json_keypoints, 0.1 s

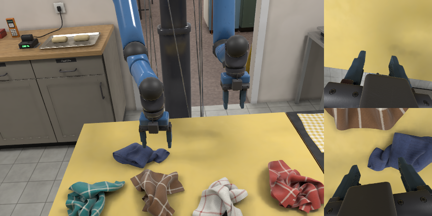R 585 -92 882, 0 0 -100, -9 -100 0, 80. L 468 200 951, 8 0 -100, -1 -100 0, 50. Base. Camera 1391 -22 1547, -84 -4 -54, 0 100 -7
{"right": {"points": [585.6, -91.8, 1001.6, 589.8, -41.8, 881.6, 580.8, -141.3, 881.5]}, "left": {"points": [458.3, 199.9, 1070.9, 468.1, 164.8, 951.3, 468.7, 234.6, 951.3]}, "base": [0.0, 0.0, 0.000]}

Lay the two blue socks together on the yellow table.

{"right": {"points": [585.2, -91.1, 1000.4, 590.3, -41.3, 880.5, 579.6, -140.5, 880.4]}, "base": [0.0, 0.2, 0.001]}
